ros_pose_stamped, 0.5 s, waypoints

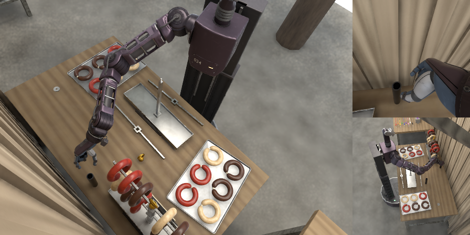R 679 -215 160, 38 37 -85, 70 -72 0, 30, tips 12 10 104, 12 69 105, 6 36 63, -8 34 56, -18 33 50. Base. Camera 861 155 1158, -49 -15 -86, -47 87 12
pose: {position: {x: 0.6789, y: -0.2154, z: 0.1602}, orientation: {x: -0.890, y: -0.362, z: -0.255, w: 0.106}}
gripper: {position: 0.0299}
thumb: {thumb_x: 0.0123, thumb_y: 0.0100, thumb_z: 0.1045}
index: {index_x: 0.0123, index_y: 0.0686, index_z: 0.1051}
middle: {middle_x: 0.0056, middle_y: 0.0363, middle_z: 0.0627}
ring: {ring_x: -0.0079, ring_y: 0.0335, ring_z: 0.0556}
little: {little_x: -0.0182, little_y: 0.0330, little_z: 0.0497}
base: {forward: 0.0000, left: 0.0000, turn_left: 0.000}

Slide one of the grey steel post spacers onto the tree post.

pose: {position: {x: 0.7015, y: -0.1912, z: 0.1030}, orientation: {x: -0.890, y: -0.363, z: -0.256, w: 0.103}}
gripper: {position: 0.0300}
thumb: {thumb_x: 0.0124, thumb_y: 0.0097, thumb_z: 0.1045}
index: {index_x: 0.0123, index_y: 0.0687, index_z: 0.1051}
middle: {middle_x: 0.0056, middle_y: 0.0364, middle_z: 0.0619}
ring: {ring_x: -0.0079, ring_y: 0.0335, ring_z: 0.0551}
little: {little_x: -0.0180, little_y: 0.0328, little_z: 0.0495}
base: {forward: -0.0002, left: 0.0000, turn_left: 0.000}
